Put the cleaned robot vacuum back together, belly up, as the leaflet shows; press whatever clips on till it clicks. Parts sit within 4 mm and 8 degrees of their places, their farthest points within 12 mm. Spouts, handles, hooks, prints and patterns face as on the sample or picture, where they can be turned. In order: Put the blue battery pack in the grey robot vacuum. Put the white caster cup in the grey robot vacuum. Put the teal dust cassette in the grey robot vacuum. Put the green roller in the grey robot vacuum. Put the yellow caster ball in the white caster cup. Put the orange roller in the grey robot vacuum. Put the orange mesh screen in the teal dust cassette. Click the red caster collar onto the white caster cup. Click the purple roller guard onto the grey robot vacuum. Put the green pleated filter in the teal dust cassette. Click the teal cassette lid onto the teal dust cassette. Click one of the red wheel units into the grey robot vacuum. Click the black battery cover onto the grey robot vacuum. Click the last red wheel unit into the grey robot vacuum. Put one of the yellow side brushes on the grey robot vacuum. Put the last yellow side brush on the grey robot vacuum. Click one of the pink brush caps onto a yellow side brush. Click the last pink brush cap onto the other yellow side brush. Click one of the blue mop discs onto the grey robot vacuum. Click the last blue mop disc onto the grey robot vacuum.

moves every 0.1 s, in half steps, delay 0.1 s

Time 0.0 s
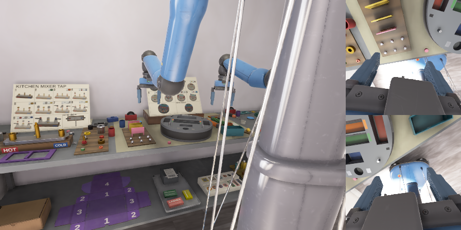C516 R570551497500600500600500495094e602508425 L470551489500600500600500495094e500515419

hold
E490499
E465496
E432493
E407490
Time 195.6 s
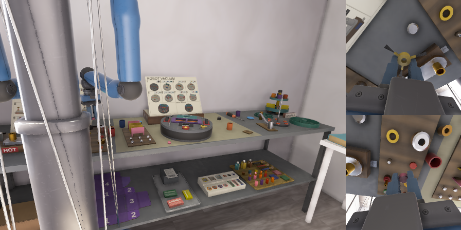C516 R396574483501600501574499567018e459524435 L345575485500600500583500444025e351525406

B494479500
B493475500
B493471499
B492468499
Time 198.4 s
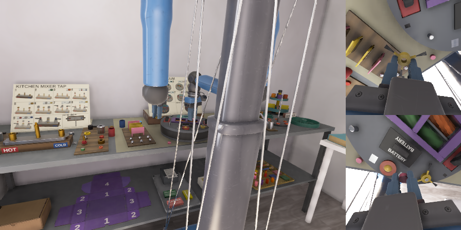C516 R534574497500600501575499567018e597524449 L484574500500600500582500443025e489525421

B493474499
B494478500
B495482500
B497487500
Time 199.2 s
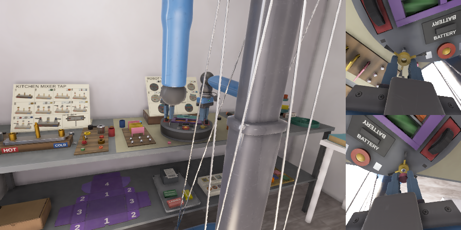C516 R547574499500600501575499567018e610524450 L497575501500600500582500443025e502525422

hold
hold
hold
hold
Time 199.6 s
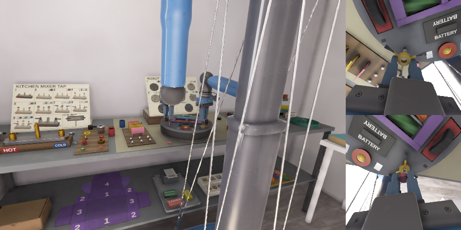C516 R547574499501600501575499567018e610524450 L497575501500600500582500443025e502525422

L502512501500502500500
L504524501
L503518499
L501506498
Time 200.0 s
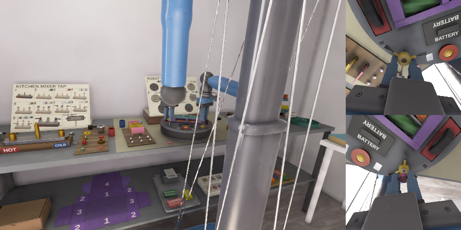C516 R547574499500600501575499567018e610524450 L497578501500600500582500442025e502525422

hold
hold
L500512500501502498500
L499522502
L498526499
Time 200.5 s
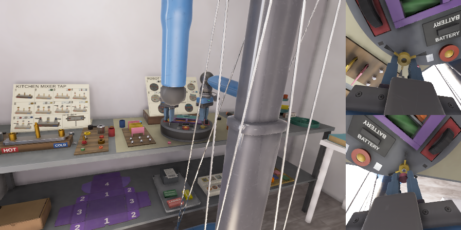C516 R547574499500600501575499567018e610524450 L497579501500600500581500442025e502525422

L500524500
L500524500
L500520500
L500512500
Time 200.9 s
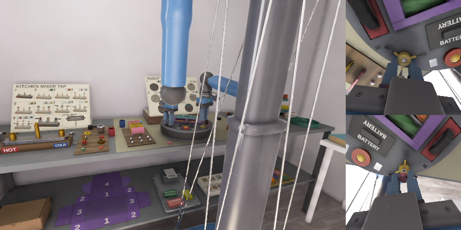C516 R547574499500600501575499567018e610524450 L497585501501600500581500442025e502525421

hold
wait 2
L500502500500500500510
L500500500500500500507
hold
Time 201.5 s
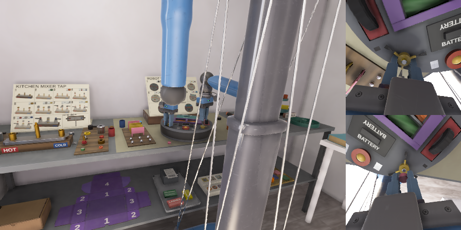C516 R547575499500600501575499567018e610524450 L497586501501600500581500442025e502525421

hold
hold
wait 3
R502514501 L500482500
R502526501497498501500 L501464496500498500496
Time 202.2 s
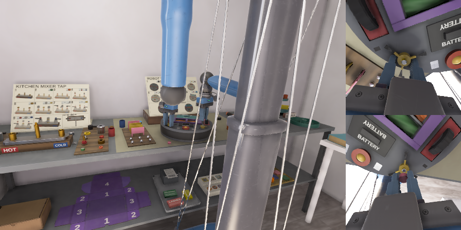C516 R547575499500600501575499567018e610524450 L497585501501600500581500442032e502525421

R502518501 L502450482500492500500
R500506500 L503448463500484500500
R501500498 L506466436500478500500
L509494416498476499500
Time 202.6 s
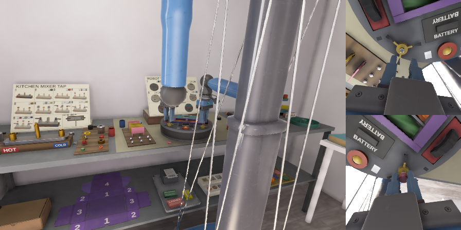C516 R547578499500600500574500567018e610524450 L498575496501600501586500449028e503525414

L508522414498474499500
L506544424500474500500
L504568453500480500500
L503582480500488500500
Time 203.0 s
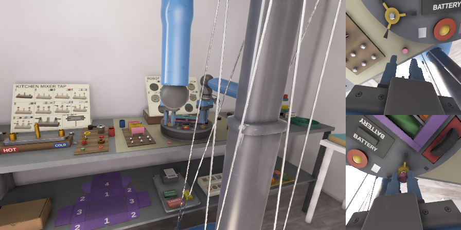C516 R547578499500600500574500567018e610524450 L499581478501600500594500466028e503523398

L501576496
L500558500
L500530500
hold
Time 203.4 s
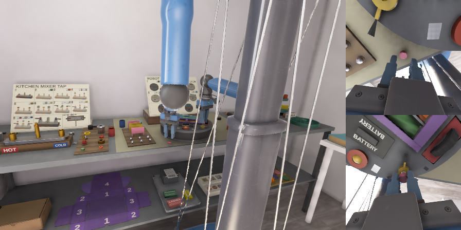C516 R547578499500600500574500567018e610524450 L500596477501600500595499469028e503523399

L500500500
hold
R500502500 L500500500
R500510500
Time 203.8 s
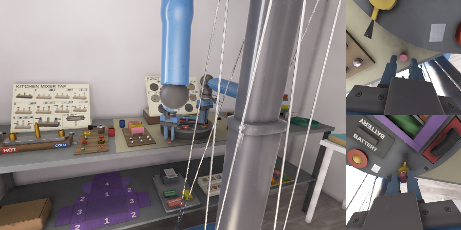C516 R547578499500600500574500567018e610524450 L500597477501600501595500469028e503523399

R500520500503500499500
R500522500
R500518500
R502510501
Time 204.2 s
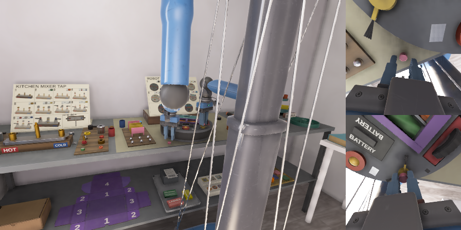C516 R547582499501600501574499567018e611524450 L500597477501600500595500469028e503523399

hold
hold
R500514500
R500522500
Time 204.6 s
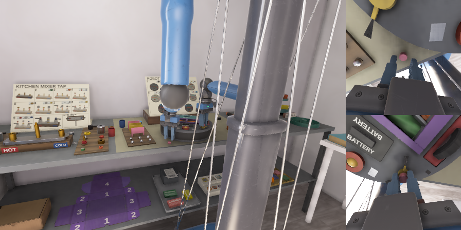C516 R547583499500600501574499567018e611524450 L500597477501600501595500469028e503523399

R500524500
R500520500
R500508500
R500498500
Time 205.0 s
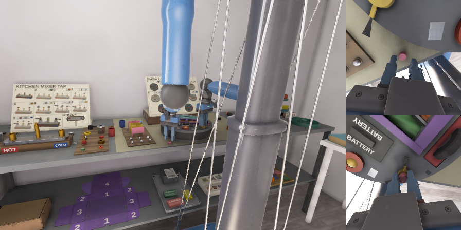C516 R547583499500600501574499567018e610524450 L500597477501600501595500469028e503523399

R501494498
hold
R500494500
hold
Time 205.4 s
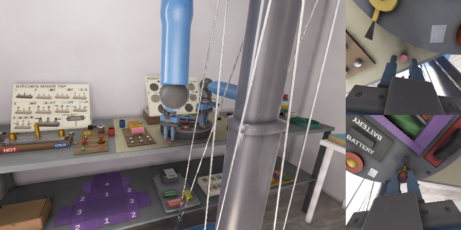C516 R547583499500600501574499567018e611525450 L499597477501600500595500469028e503523399

R500494500500500500510
R500496500500500500507
R500500500
hold
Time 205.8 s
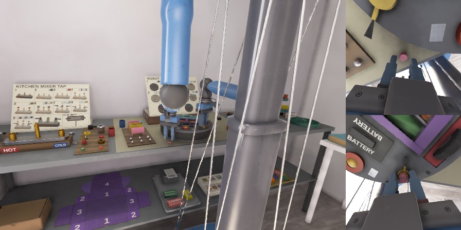C516 R547583499500600501574500567028e611524450 L499597477501600500595500469028e503523399

hold
hold
hold
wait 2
L499512502499500502500
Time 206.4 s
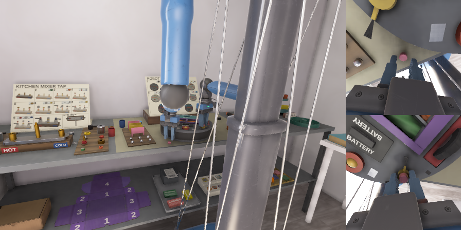C516 R547583499500600501574499567025e611524450 L500597477501600500595500469028e503523399

L501526503
L501530503
L500526500
hold
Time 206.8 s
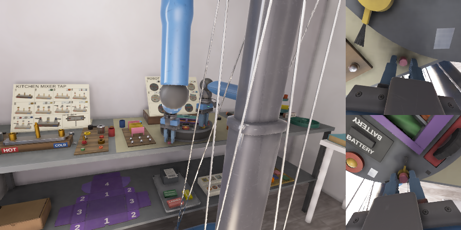C516 R548583499500600501574499567025e611524450 L500602478500600500595500469028e503523400

hold
L500500500
L501500498500500500480
hold
L500500500
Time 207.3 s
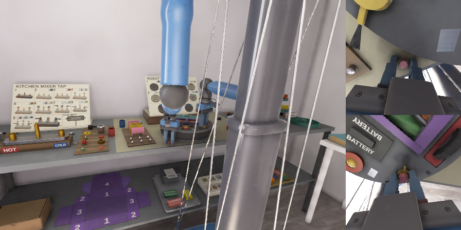C516 R548583499500600501574499567025e611524450 L500603477500600500595500469028e503523400

hold
hold
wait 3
R500480500500500500540 L500466500
R504458501500500500540 L500430500
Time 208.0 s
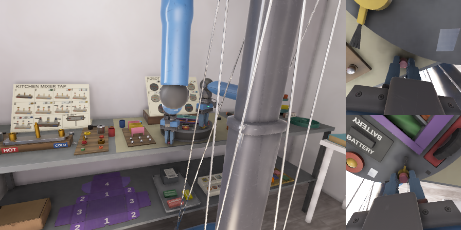C516 R548583499500600501574499567025e611524450 L500603477500600500595500469018e503523400

R522448514500500500540 L500406500
R545448529500500500540 L500398506
R565466543500500500540 L499408533
R580488554 L498428565
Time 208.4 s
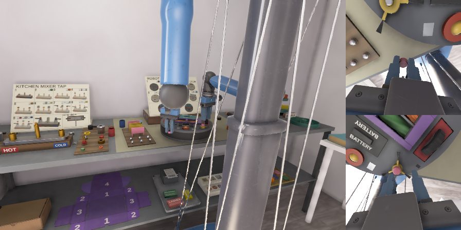C516 R552573502500600501574500567042e611524448 L499584478500600501595500469018e503523398

R588498562 L496460592498498499500
R590500562 L495488602
R588500562 L495512585
R589498560 L497524556
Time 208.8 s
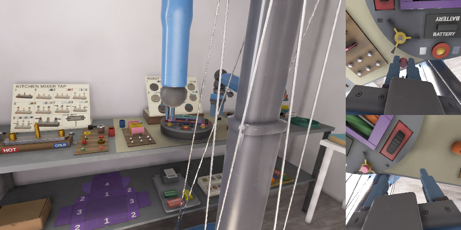C516 R571571514499600500574500567067e609524445 L499575496500600500595500470018e502525417

R590498558 L499518525
R590498558501500498500 L501504504
R590498558
R589498560
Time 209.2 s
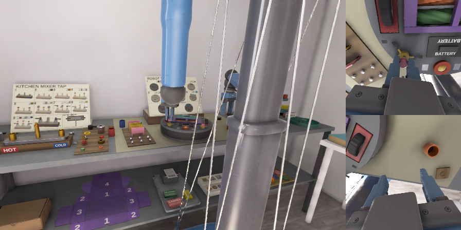C516 R590570527499600500574501567067e605525450 L498578504500600500595500470018e502525424

R590498562
R590498562
R588498562
R589498560 L500500500
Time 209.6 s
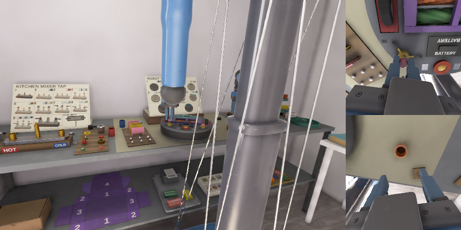C516 R610570540499600500574501567067e604525462 L498578503500600500595500470018e502525424

R589496560
R591496560
R591498560
R588498562
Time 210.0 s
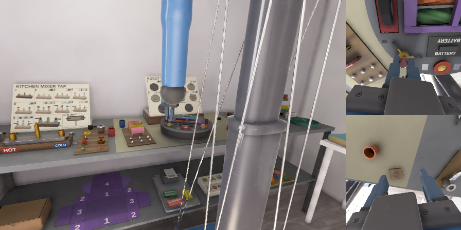C516 R629569553499600500574500567067e609522477 L498578503500600500595500470018e502525424

R586496561
R585496558
R574496548
R557496537
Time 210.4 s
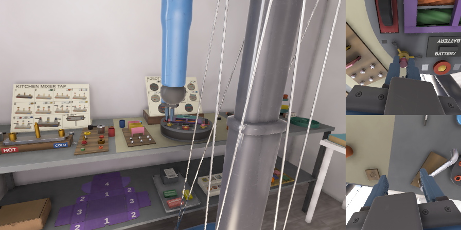C516 R648569566500600500574500567067e619515492 L498578504500600500595500470018e502525424

R531498520
hold
hold
hold
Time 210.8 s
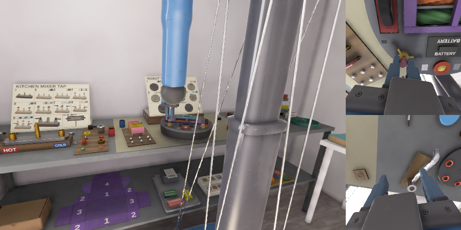C516 R656569571500600500574500567067e623511498 L498578504500600500595500470018e502525424

L501508498
L501518496
L501522498
L500518500
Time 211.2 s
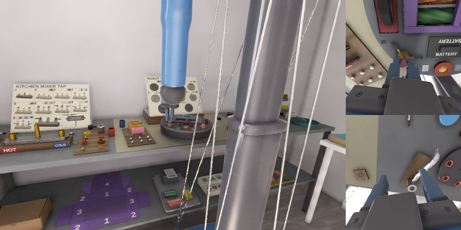C516 R656569571500600500574500567067e623512498 L498581503500600500595500470018e502525423

L500510500
hold
hold
L501514498
L501524498
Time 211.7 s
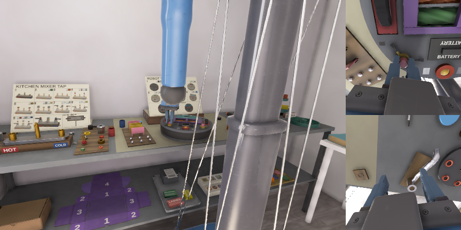C516 R656569571500600500574500567067e623511498 L498582503500600500595500470018e502525424

R499500502 L501526498
L499522497
R498500506498500499500 L499510497
L499498497
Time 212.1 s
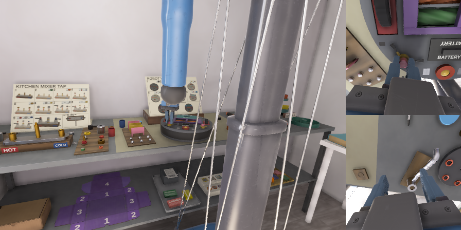C516 R656569571500600501574500567067e623511498 L499583503500600501595501470018e502525424

L501494498
hold
hold
R501498496
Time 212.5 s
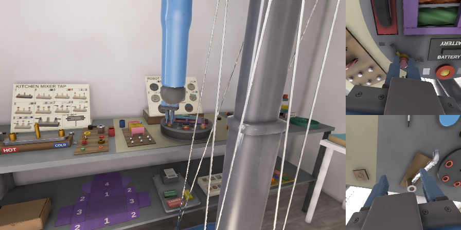C516 R656569572500600500574500567067e623511499 L499583503500600500595500470018e502525423

L501494498500500500510
L501496498500500500507
L501500498
hold
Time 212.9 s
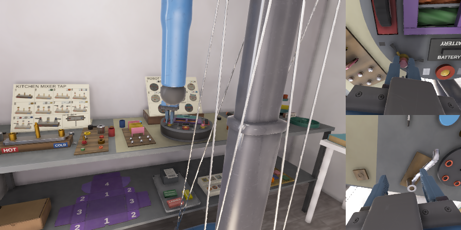C516 R656569572500600500574500567067e623511499 L499583503500600500595501470018e502525423

hold
hold
hold
hold
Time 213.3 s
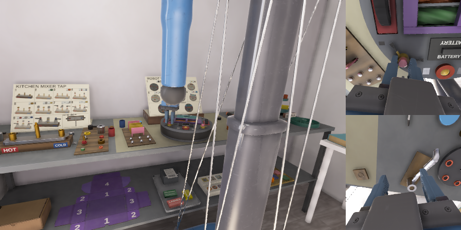C516 R656569571500600500574500567067e623511499 L499583503500600500595500470025e502525423

hold
hold
L500478500500500500540
L496458501500500500540
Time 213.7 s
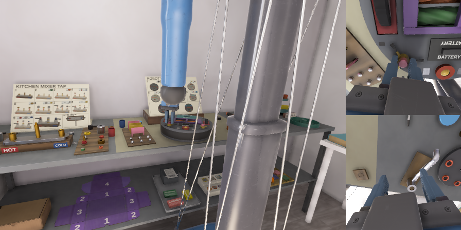C516 R656569571500600500574500567067e623511499 L499583503500600500595500470025e502525423

L473444503500500500540
L449440507498500499540
L424454511498500499536
L404470512
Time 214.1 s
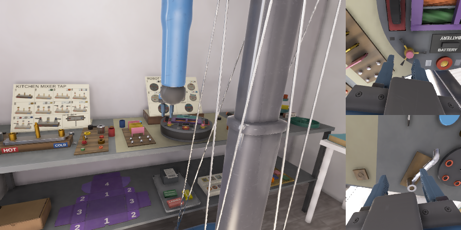C516 R656569571500600500574500567067e623511499 L491570504500600500595500470053e501524427

L397478514
L395478513
L395478515
L396478516
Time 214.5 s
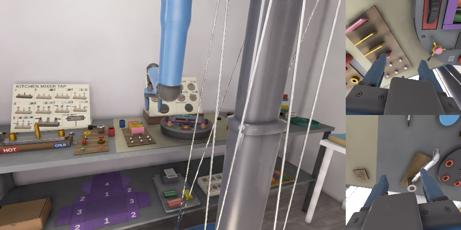C516 R656569571500600500574500567067e623511499 L471566507501600500595499470068e497523433

L397478514
L400478513
L413480511
L433484510
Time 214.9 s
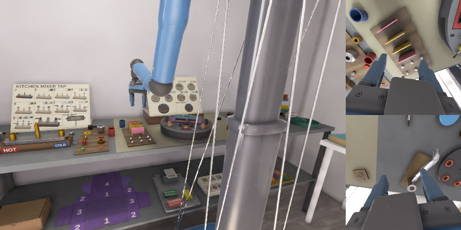C516 R656569571500600500574500567067e623511499 L449561510501600500595499470068e488520443

L464492506
hold
L501500498
hold
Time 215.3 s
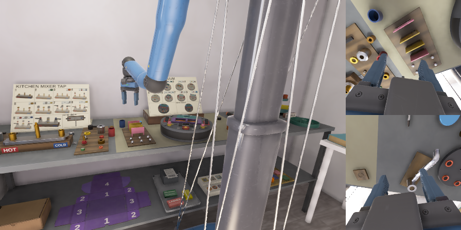C516 R656569571500600500574500567067e623511499 L439559512500600500595500470068e483518447

hold
B503498500
B509495500
B515490500
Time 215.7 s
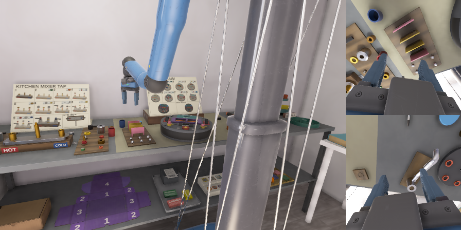C516 R656568572500600500574500567067e624511500 L440559512500600500595500470068e483518449

B521486500
B525483500
B529481500
B531480500
